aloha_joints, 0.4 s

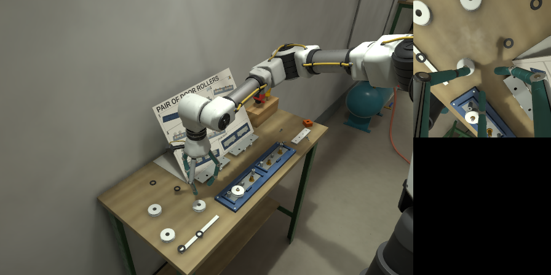R joints 60 54 -77 108 70 -85 157, 534 -278 65, -1 0 -100, -26 -97 0, 54, tips 0 -33 200, 29 17 200, -29 17 200. Torso joints 483. Base. Camera 480 452 801, 3 -80 -60, -100 -3 -1
[1.049, 0.941, -1.337, 1.878, 1.225, -1.480, 2.746, 0.31, 0.000, -0.033, 0.200, 0.029, 0.017, 0.200, -0.029, 0.017, 0.200, 0.483, 0.000, 0.000, 0.000]

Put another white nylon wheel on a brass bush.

[1.146, 0.627, -1.355, 1.433, 1.230, -1.484, 2.625, 0.31, 0.000, -0.033, 0.200, 0.029, 0.017, 0.200, -0.029, 0.017, 0.200, 0.483, 0.000, 0.000, 0.000]
